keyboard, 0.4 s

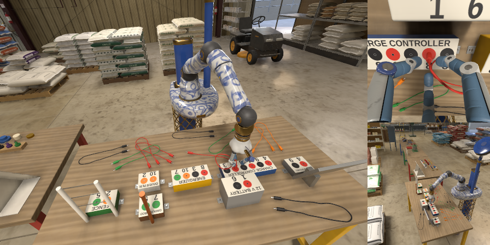R 214 615 508, 0 100 0, -94 0 35, 29, tips 0 -22 147, 20 11 147, -19 11 146. Base. Camera 714, -3 60 80, 100 6 0

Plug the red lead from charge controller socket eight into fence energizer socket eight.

> a13 r34 w23 i1 q12 j3
